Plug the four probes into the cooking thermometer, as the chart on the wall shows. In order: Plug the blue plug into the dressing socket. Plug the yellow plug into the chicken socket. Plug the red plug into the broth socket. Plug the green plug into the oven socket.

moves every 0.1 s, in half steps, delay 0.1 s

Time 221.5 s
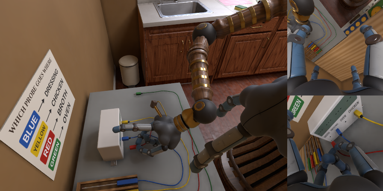C545 R487648332420559491558581507096t500358658i510500675m500474614r491500674e567587439 L547579289499600501598501517196t500610679i610500679m500390679r390500679e624525218

R501498504
hold
hold
R501498502
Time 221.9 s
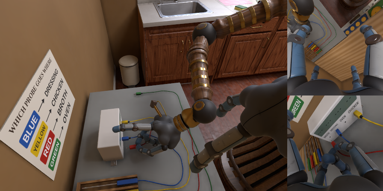C545 R487648333420559491558581507096t500358658i510500675m500474614r491500674e567587440 L547579289499600501598501517196t500610679i610500679m500390679r390500679e624525218

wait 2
R491498502
R481498501
R483498501
R487498500
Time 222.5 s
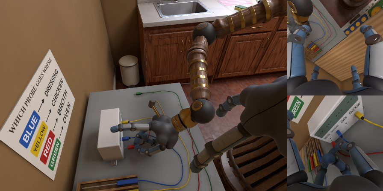C545 R485648333420559491558581507096t500358658i510500675m500474614r491500674e567587439 L547579289499600501598501517196t500610679i610500679m500390679r390500679e624525218

R487496500
R487496500
R487496502
R482496503
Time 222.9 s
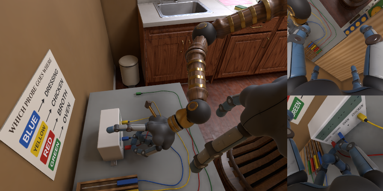C545 R482648332420559491559581507096t500358658i510501675m500474614r491502674e566586438 L547579289499600501598501517196t500610679i610500679m500390679r390500679e624525218

R480496502
R482496503
R482496503i486496491
R480496504r513496491
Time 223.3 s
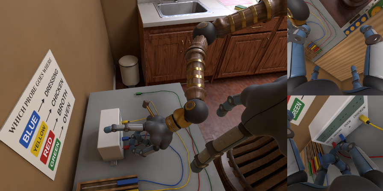C545 R480647332420559491559581507096t500358658i510504675m500474614r491504674e566586437 L547579289499600501598501517196t500610679i610500679m500390679r390500679e624525218

R479498506i486494491
R485498508
R486496506
R486494504
